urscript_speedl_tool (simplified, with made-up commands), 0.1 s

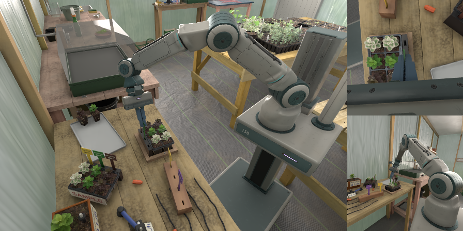R -119 542 620, 19 89 -41, -90 0 -44, 1. Camera 682, 1 63 78, 100 -1 0

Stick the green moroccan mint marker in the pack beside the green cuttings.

speedl(in_tool([-0.007, 0.000, 0.016, 0.00, 0.00, 0.00]), a=5)
rq_move(254)
